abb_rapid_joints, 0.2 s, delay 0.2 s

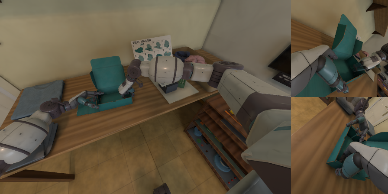R joints 97 46 -79 103 74 -63 -27, 710 -131 37, 12 -27 -96, 20 95 -24, 8, tips 21 41 153, 23 84 155, 8 54 92. L joints 72 45 -55 85 129 -44 0, 742 83 64, -37 -86 -34, -92 38 5, 76, tips 21 4 154, 21 -130 152, 9 -54 93. Torso joints 403. Base. Camera 213 -33 591, 60 -27 -75, -42 -91 0
T_ROB_R: MoveAbsJ [96.5,46.1,-79.4,103.3,74.2,-62.6,-26.8], vmax, fine, tool0;
T_ROB_R: g_MoveTo 7.7;
T_ROB_R: Set_thumb [21.0,41.1,153.4];
T_ROB_R: Set_index [22.8,84.0,155.2];
T_ROB_R: Set_middle [8.3,54.3,92.4];
T_ROB_L: MoveAbsJ [71.5,44.7,-55.5,84.6,129.5,-43.6,-0.2], vmax, fine, tool0;
T_ROB_L: g_MoveTo 76.1;
T_ROB_L: Set_thumb [21.5,4.5,154.0];
T_ROB_L: Set_index [21.0,-129.8,152.5];
T_ROB_L: Set_middle [8.6,-54.3,93.0];
Set_torso [403.0];
Set_base [0.0,0.0,0.0];

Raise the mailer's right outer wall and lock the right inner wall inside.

T_ROB_R: MoveAbsJ [96.4,45.9,-79.4,102.7,74.6,-62.5,-27.3], vmax, fine, tool0;
T_ROB_R: g_MoveTo 0.0;
T_ROB_R: Set_thumb [24.3,70.4,142.1];
T_ROB_R: Set_index [27.9,52.7,144.0];
T_ROB_R: Set_middle [8.3,54.4,88.4];
T_ROB_L: MoveAbsJ [71.6,44.3,-56.6,83.1,129.9,-44.0,2.5], vmax, fine, tool0;
T_ROB_L: g_MoveTo 61.3;
T_ROB_L: Set_thumb [22.5,-3.0,155.0];
T_ROB_L: Set_index [9.0,-130.8,147.5];
T_ROB_L: Set_middle [8.2,-55.1,94.6];
